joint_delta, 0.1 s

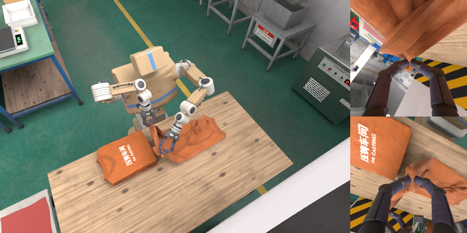R joints 147 13 -98 125 -69 35 92, 300 -124 1013, 21 -5 -98, -37 92 -13, 3, tips 0 -1 145, 0 18 145. L joints 110 5 -101 80 -30 1 59, 515 -132 1012, 37 -74 -56, 55 66 -51, 0, tips 0 11 145, 0 -6 146. Torso joints 403. Base. Camera 1001 -316 2178, -49 26 -83, 46 89 1

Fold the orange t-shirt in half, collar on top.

R500501500501500500499498t500530477i500455471 L500499500499500500500500t500468480i500543464 B500497500
